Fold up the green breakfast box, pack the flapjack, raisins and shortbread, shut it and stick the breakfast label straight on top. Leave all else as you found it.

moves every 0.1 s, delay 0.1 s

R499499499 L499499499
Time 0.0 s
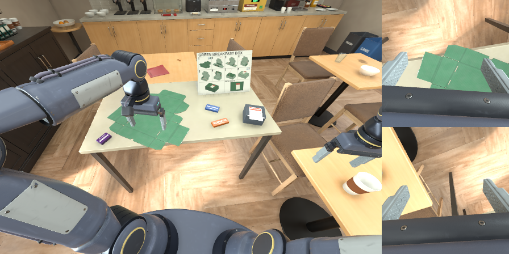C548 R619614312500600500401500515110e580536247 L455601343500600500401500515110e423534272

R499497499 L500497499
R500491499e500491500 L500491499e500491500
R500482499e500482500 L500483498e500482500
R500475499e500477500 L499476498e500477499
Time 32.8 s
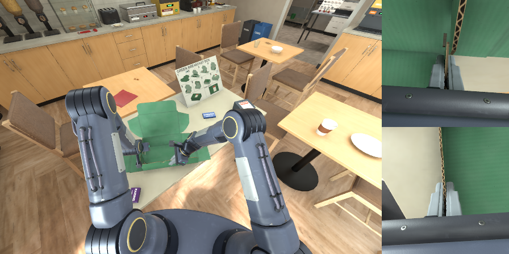C548 R466683348440579491484500599003e532573319 L423686374491584554401500485003e431561325

L503514498
L502514497
L502514498
L502514498
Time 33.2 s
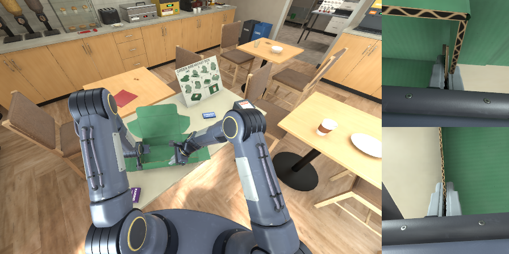C548 R466683348440579492485499599003e532573319 L423690373492584554401500486003e431563327

L502513499
L502511499
L502511499
hold
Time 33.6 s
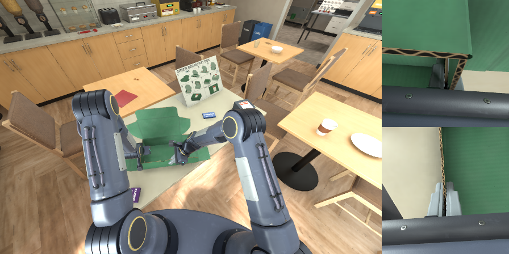C548 R466683349440580492485498599003e531573319 L423692373492584554401500486003e430565328

hold
R500499500500501500540
R500499500500501500540
R500499500500501500540
R500499500501501500540
R500499500501500500540
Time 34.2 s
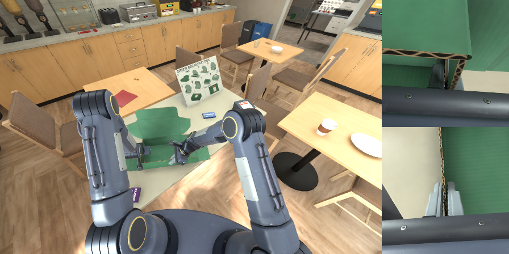C548 R466683349440579493486498599014e531573319 L423692373492584554401500486003e431565328

R501499499500500500540
R501499500500500500529
hold
hold
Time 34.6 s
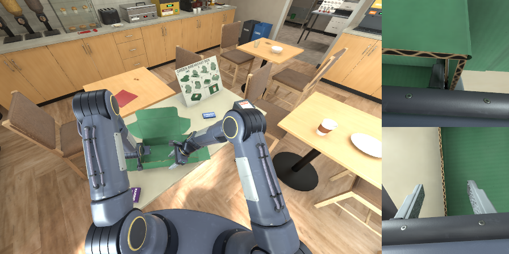C548 R466683349440580493486498599064e532573319 L423692373492584554401500486003e431565328

R500500499
hold
R501499499
R502497500
R502496500
R504494500
R507490500
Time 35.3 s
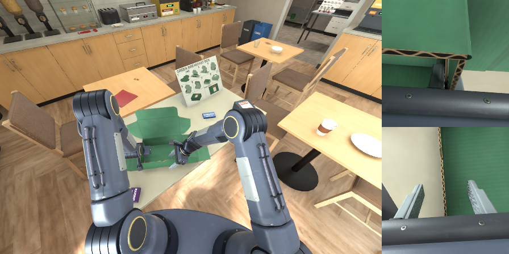C548 R467682349440579493486498599064e532572319 L423692373492584554401500486003e431565328

R512486501
R517481503500500499500
R524482509501500496500
R533486518502500491500
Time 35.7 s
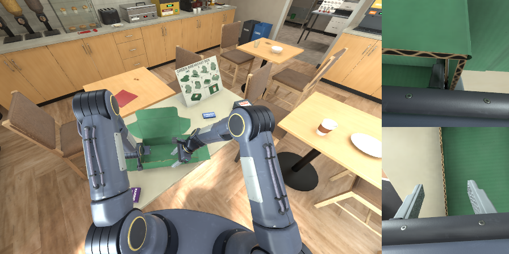C548 R471677350440580493486498599064e535568316 L423692373492584554401500486003e431565328

R540491526503501487500
R544493530504501485500
R541495532504501485500
R535497535503500487500
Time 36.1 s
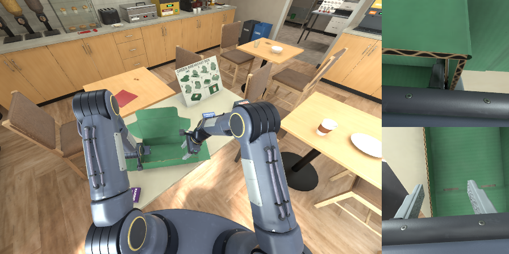C548 R487672360454589497486496599064e533562312 L423692373492584554401500486003e431565328

R525499541502500491500
R514502546501500495500
R507506545501500497500
R504511538501500498500
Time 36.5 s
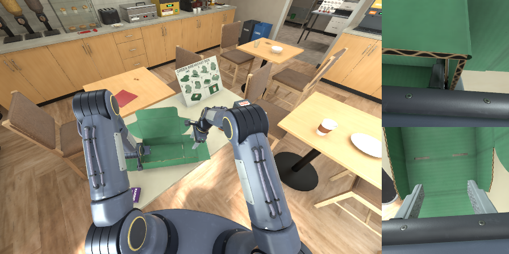C548 R498672377467594500486495599064e529569316 L423692373492584554401500486003e431565328

R502519526
R500528512
R498531503
R498527500
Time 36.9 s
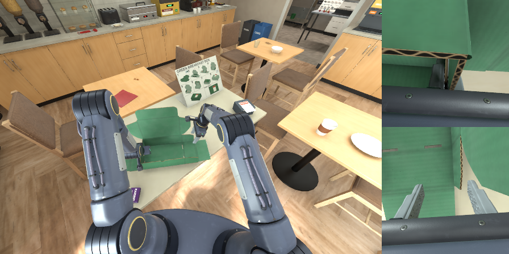C548 R499680388468595500486495599064e528583323 L423692373492584554401500486003e430565328

R500518493
R502507481
R500500473500500499500
R495498470500500498500
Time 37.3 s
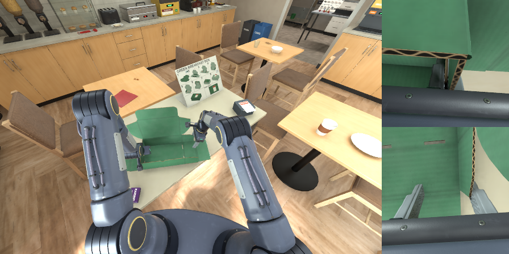C548 R499688385468595501486495599064e528585324 L423692373492584554401500486003e430565328

R488499472501500498500
R482500476501500497500
R478500481502500496500
R475500485502500496500
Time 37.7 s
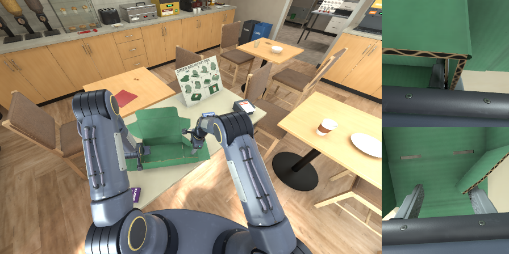C548 R495688374471596502486494599064e524577319 L423692373492584554401500486003e430565328

R473500490503501497500
R472501495503501497500
R471501500503500497500
R472500506502500498500
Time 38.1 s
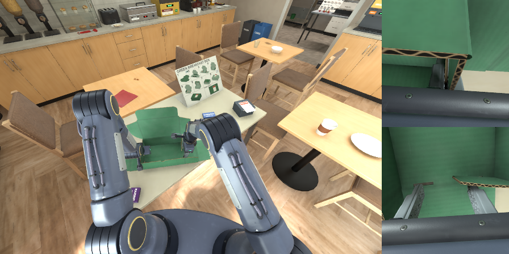C548 R484688370477597506487491599064e513576313 L423692373492584554401500486003e431565328

R473500512502500498500
R477500518502500498500
R484500516502500498500
hold
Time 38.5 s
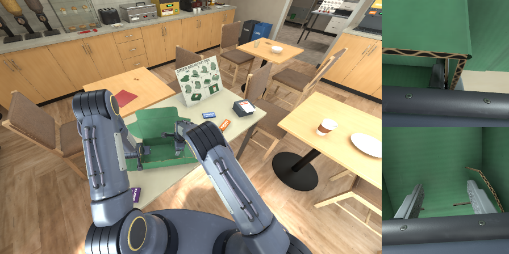C548 R472688374480598509486488598064e505582312 L423692373492584554401500486003e431565328

hold
R500499500
hold
hold
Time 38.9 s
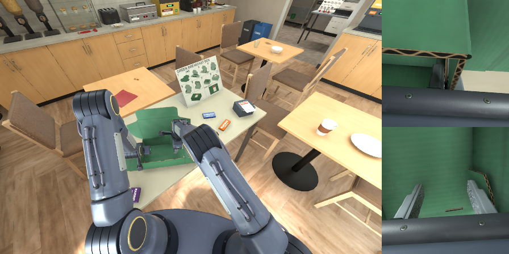C548 R470688377481598510486488598064e503585312 L423692373492584554401500486003e431565328

R502491490498500500500
R503482479495500501500
R508472471494500501500
R514468468493499501500
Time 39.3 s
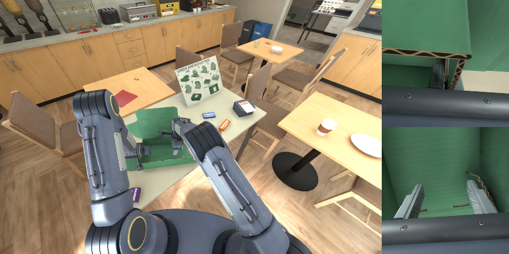C548 R471684371480598505487492599064e504580310 L423692373492584554401500486003e431565328

R520468468494499501500
R527474469495500501500
R534484467e518468484
R537495467
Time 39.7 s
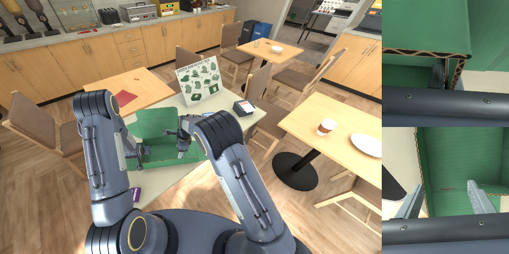C548 R481671358479598498486499599064e511564304 L423692373492584554401500486003e431565329

R539499466499500499500
R540500467
R535505472
R527513478
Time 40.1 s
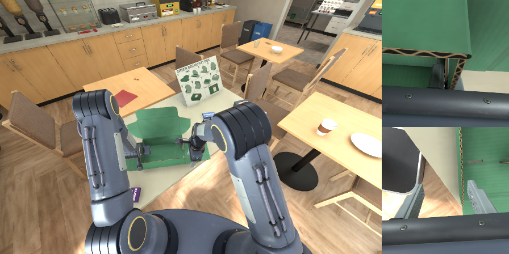C548 R497671344479598498486500599064e520554299 L423692373492584554401500486003e431565329

R515524489
R506532497
R502532500
R501525503
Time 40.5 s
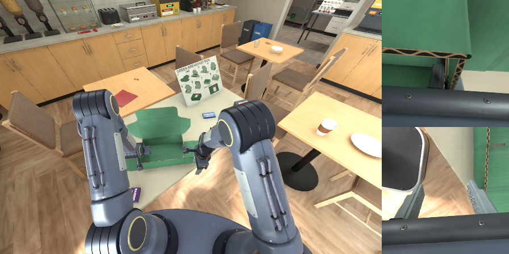C548 R502682340480598497486500599064e524556303 L423692373492584554401500486003e431565328

R499514511
R496504521
R492499524
R487498523
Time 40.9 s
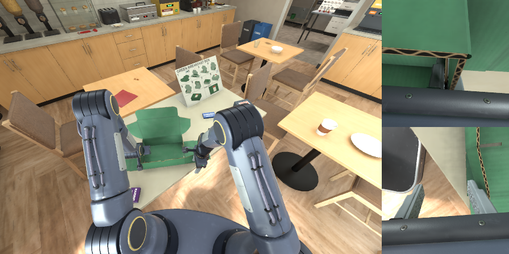C548 R501687346480598497486500599064e523562308 L423692373492584554401500486003e431565328

R481498519
R477499514
R475499509
R474499505
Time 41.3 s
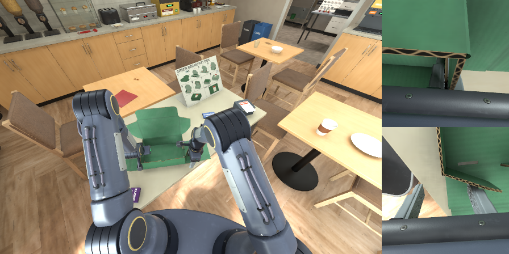C548 R493687353480598497486500599064e517566309 L423692373492584554401500486003e431565328

R473499500
R473499494
R476500488
R478500484
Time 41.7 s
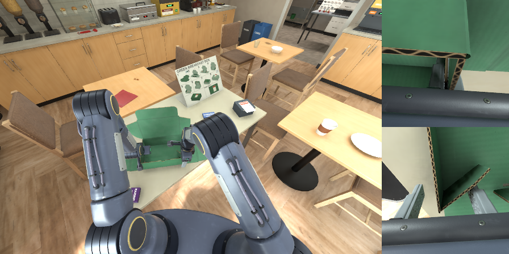C548 R482686353480598497486500599064e510569307 L423692373492584554401500486003e431565328

R483501479
R488501479
R494500485
hold
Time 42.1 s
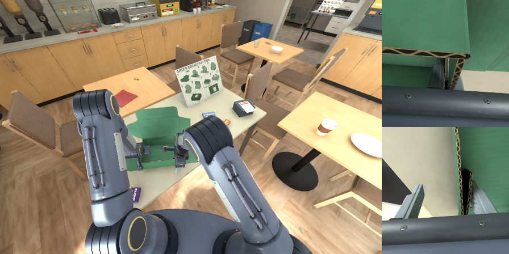C548 R475687345480598497486500599064e506568303 L423692373492584554401500486003e431565328

hold
hold
R500486501 L501510499499500500490
R501472504500499500500
R505463506502497499500
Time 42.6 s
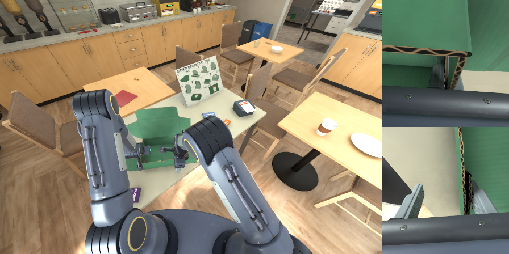C548 R475685344480598497486500599064e506566301 L424692373492584553401500486003e431565328

R509465506505493498500
R515479504509487495500
R521492502513480492500
R524500501516477491500
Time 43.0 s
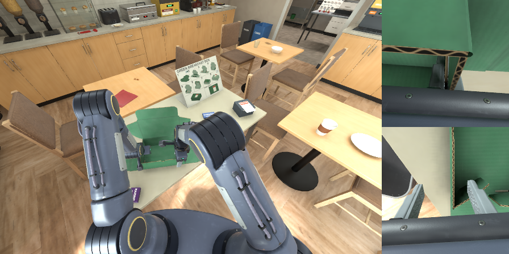C548 R479672347483599502476494597064e508558295 L423692373492584553401500486003e431565328

R524501500516477491500
R523501500516477491500
R523501501516477491500
R523500501516478491500
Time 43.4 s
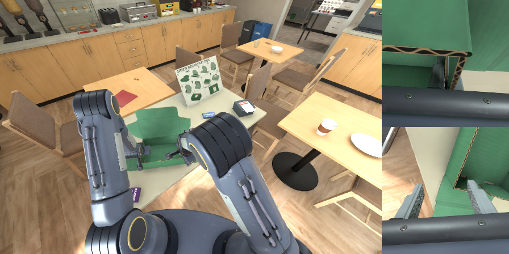C548 R488672347492597521443478579064e509553290 L423692373492584553401500486003e431565329

R522500500516478490500
R522499500516477490500
R522499500516477491500
R521499500516477491500
